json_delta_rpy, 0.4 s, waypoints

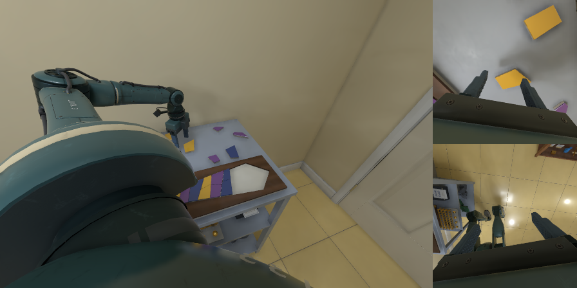R 320 -266 296, 0 0 -100, 0 -100 0, 110. L 300 601 61, 0 0 -100, 87 49 0, 71. Base. Head 52 40. Camera 82 67 503, 48 60 -64, 78 -62 0

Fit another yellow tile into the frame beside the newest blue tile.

{"right": {"position": {"x": 0.0, "y": -0.1, "z": -0.4}, "rotation": {"roll": 0.0, "pitch": 0.1, "yaw": 0.0}}, "left": {"position": {"x": -4.6, "y": 96.0, "z": -4.9}, "rotation": {"roll": 0.3, "pitch": 0.1, "yaw": 42.4}}, "base": {"forward": -0.1, "left": -0.2, "turn_left": 0.0}}
